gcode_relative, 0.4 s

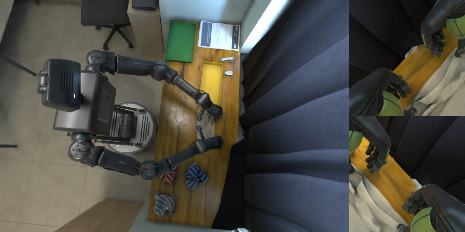R 706 -102 798, 4 5 -100, 95 30 5, 29, tips 15 25 125, 21 68 125, 4 69 125, -13 69 121, -28 71 109. L 701 43 800, 3 -5 -100, -95 31 -4, 28, tips 15 -25 124, 21 -69 126, 4 -69 126, -13 -69 122, -28 -71 109. Base. Camera 467 -190 1922, -2 20 -98, 100 8 0

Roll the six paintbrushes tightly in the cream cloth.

T1 G91 G1 X4.3 Y-0.4 Z-10.7
T2 G91 G1 X5.1 Y-0.9 Z-10.3 A-0.2 B-0.7 C0.0 S28.3
